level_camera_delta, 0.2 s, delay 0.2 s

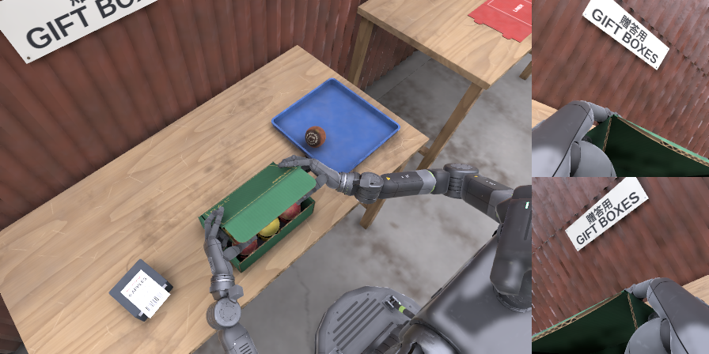R 50 876 501, -91 17 -37, -40 -35 84, 96, tips 15 -11 123, 24 103 125, 6 104 126, -10 41 66, -21 39 60. L -101 874 371, 49 18 85, 77 36 -52, 96, tips 15 10 124, 24 -103 125, 6 -105 126, -10 -40 66, -21 -39 60. Camera 1855, -2 86 51, 100 2 0

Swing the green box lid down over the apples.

R508522488508500507500t500500500i498500500m500500500r501499501l500500500 L510522490508500506499t500500500i500500500m500500500r500500500l500499500
